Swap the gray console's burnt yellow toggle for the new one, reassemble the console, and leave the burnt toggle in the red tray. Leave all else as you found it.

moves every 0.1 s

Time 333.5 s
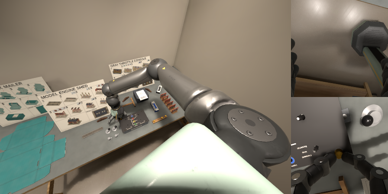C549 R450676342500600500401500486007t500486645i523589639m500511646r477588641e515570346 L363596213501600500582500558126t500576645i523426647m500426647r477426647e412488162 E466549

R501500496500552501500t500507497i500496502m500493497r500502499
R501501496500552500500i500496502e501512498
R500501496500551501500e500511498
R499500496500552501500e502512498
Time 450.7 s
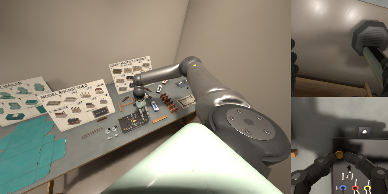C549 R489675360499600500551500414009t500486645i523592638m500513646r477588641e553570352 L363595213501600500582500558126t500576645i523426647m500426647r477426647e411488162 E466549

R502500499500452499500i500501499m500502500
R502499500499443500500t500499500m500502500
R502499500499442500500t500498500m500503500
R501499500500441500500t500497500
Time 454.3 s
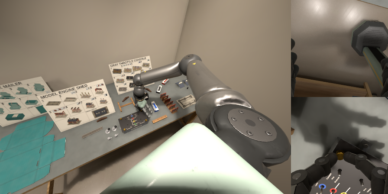C549 R489675360500600500580500441008t500488645i523586642m500513646r477589640e552567352 L363595213501600500582500558126t500576645i523426647m500426647r477426647e411488162 E466549

R499500497500554500500
R500500498500533500500
R501500498500512500500t500506498m500494498r500505497
Rt500505498i500507495m500496499r500507495
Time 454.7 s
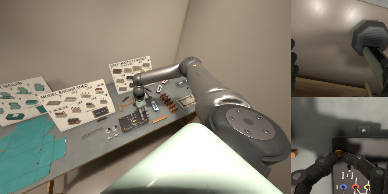C549 R489674360500600500550500413004t500488644i523584643m500510645r477585643e553570352 L363595213501600500582500558126t500576645i523426647m500426647r477426647e412488162 E466549

Ri500508494r500508494
Rt500504499i500505497m500498500r500505497
R501502499t500501500i500501499m500499500r500501500
R501502499500496500500t500499500i500498501m500500499r500498501
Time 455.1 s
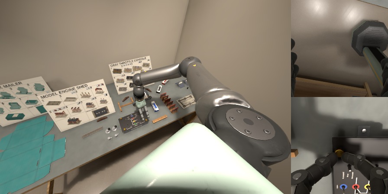C549 R488674360500600500550500413005t500488645i523587641m500511645r477590640e553570352 L363595213501600500582500558126t500576645i523426647m500426647r477426647e412488162 E466549

R501502499500475500500m500501500
R502502499500453500500t500499500i500496503
R503501500500443499500t500499500m500501500e493488502
R503500501500440499500t500495500i500501500m500503500r500506497
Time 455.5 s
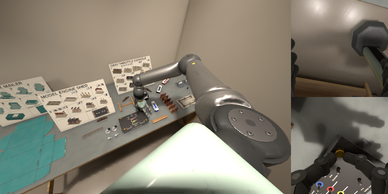C549 R489675360500600500594500465009t500486645i523583644m500513645r477582644e552567352 L363595213501600500582500558126t500576645i523426647m500426647r477426647e411488162 E466549

R502499502500441500500i500504498m500503500r500507496
R502500501500441500500t500501500i500518487m500503501r500520485
R501499500500441500500t500504500i500517487m500503501
R501499500499446500500
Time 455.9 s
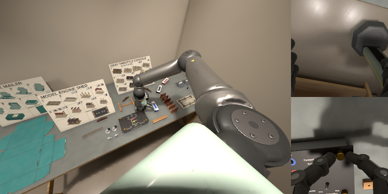C549 R489675360500600500591500541014t500485645i523596635m500517646r477597634e550563352 L363595213501600500582500558126t500576645i523426647m500426647r477426647e411488162 E466549

R501499500500466500500t500505500
R502499499500492500500t500501500
R502499499500523500500t500503499m500495499r500499501e499502500
R501500499500547500500t500506497i500499500m500490497r500495504
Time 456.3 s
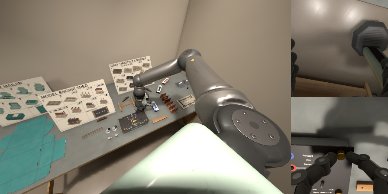C549 R489675360500600500584500554013t500487645i523600632m500517646r477603629e550562353 L363595213501600500582500558126t500576645i523426647m500426647r477426647e412488162 E466549

R500500499501557501500t500508496i500495504m500487495r500494505
R500500499501559501500i500493505m500489496r500494505
R500500498500558501500t500507497i500495504m500489496r500494505
R500500498500558501500i500497502r500494505e501509499
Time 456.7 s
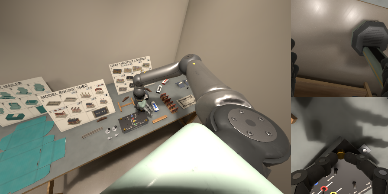C549 R489675360499600500596501471008t500489644i523591639m500515645r477596635e552567352 L363595213501600500582500558126t500576645i523426647m500426647r477426647e411488162 E466549

R500500498500559500500i500499501r500493505
R500500499500555500500t500505498m500493498r500496503
R500500499500534500500t500502499m500498499r500501499
R502500499500508500500t500499500m500503501r500504497
